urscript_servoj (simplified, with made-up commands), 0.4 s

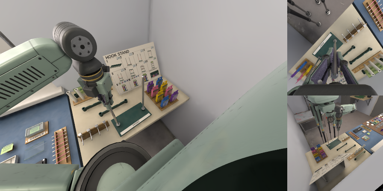R joints -64 106 56 133 54 102 -34, 498 -42 253, -1 0 -100, 70 71 0, 9. Torso joints 617. Base. Camera 219 -42 591, 53 -35 -77, -56 -83 0
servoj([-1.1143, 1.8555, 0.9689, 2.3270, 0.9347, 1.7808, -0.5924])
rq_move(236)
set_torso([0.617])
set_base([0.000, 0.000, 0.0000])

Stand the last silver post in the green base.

servoj([-1.1022, 1.8440, 0.9637, 2.3279, 0.9433, 1.7939, 0.2840])
rq_move(254)
set_base([0.000, 0.000, 0.0001])
